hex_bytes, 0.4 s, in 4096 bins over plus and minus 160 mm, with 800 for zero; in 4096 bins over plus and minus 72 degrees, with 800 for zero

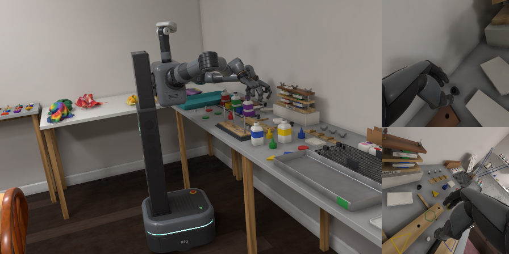R 313 494 2037, 0 100 0, 64 0 -77, 66, tips 16 5 124, 27 88 125, 6 88 125, -13 40 66. L 458 604 2509, 0 100 0, -100 0 -8, 31, tips 17 -23 123, 26 -70 124, 6 -71 124, -13 -40 67. Base. Camera 669, -3 29 96, 100 10 0

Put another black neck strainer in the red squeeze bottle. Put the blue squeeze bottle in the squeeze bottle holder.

432C1C8927FA8049774E4800800800800800800800800800800800800800800800800800800AC3800800800800800800800800800800800800800800800
